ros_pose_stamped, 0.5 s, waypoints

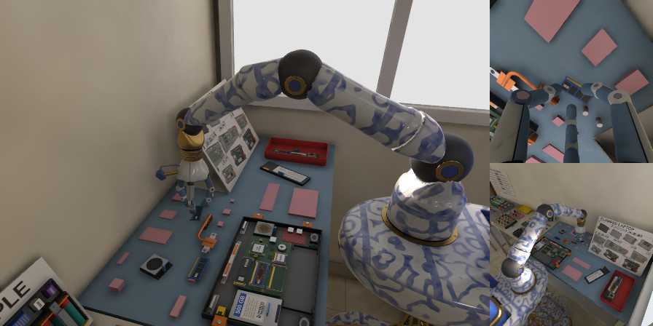R 637 -20 840, -1 12 -99, 22 -97 -12, 36, tips 0 -26 147, 22 13 147, -23 13 147. Base. Camera 303 649 1401, 23 -84 -50, -97 -26 0
pose: {position: {x: 0.6372, y: -0.0201, z: 0.8403}, orientation: {x: -0.992, y: -0.112, z: 0.000, w: 0.061}}
gripper: {position: 0.0362}
thumb: {thumb_x: 0.0000, thumb_y: -0.0258, thumb_z: 0.1466}
index: {index_x: 0.0224, index_y: 0.0131, index_z: 0.1466}
middle: {middle_x: -0.0229, middle_y: 0.0135, middle_z: 0.1471}
base: {forward: 0.0000, left: 0.0000, turn_left: 0.000}

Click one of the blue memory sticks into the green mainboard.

pose: {position: {x: 0.6372, y: -0.0210, z: 0.8277}, orientation: {x: -0.993, y: -0.101, z: 0.000, w: 0.061}}
thumb: {thumb_x: 0.0000, thumb_y: -0.0259, thumb_z: 0.1466}
index: {index_x: 0.0229, index_y: 0.0126, index_z: 0.1465}
middle: {middle_x: -0.0235, middle_y: 0.0138, middle_z: 0.1472}
base: {forward: 0.0000, left: -0.0002, turn_left: 0.000}
